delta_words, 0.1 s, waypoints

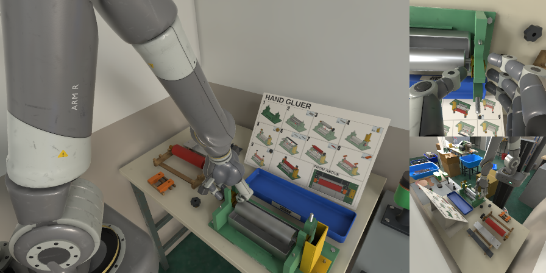R 25 557 521, 13 97 20, -73 -4 68, 35, tips 0 -31 176, 30 26 178, 0 27 178, -30 26 178. Base. Camera 1518, -6 55 83, 99 10 0

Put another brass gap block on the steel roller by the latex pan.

R up 11 tipaway 0 open 2t500497501i500500500m500500500r500500500 B500500500
